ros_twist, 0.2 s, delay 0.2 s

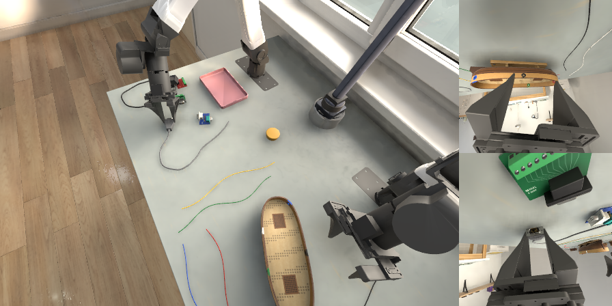R 442 -255 16, 28 55 -79, -88 47 1, 30. L 309 306 96, 59 -4 -81, 38 89 23, 75. Camera 526 207 558, -29 -41 -87, -84 55 2

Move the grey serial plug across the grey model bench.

right_twist: {linear: {x: -0.008, y: 0.040, z: 0.013}, angular: {x: -0.01, y: 0.06, z: 0.00}}
right_gripper: {position: 0.020}
left_twist: {linear: {x: 0.000, y: 0.000, z: 0.000}, angular: {x: 0.00, y: 0.00, z: 0.00}}
left_gripper: {position: 0.075}
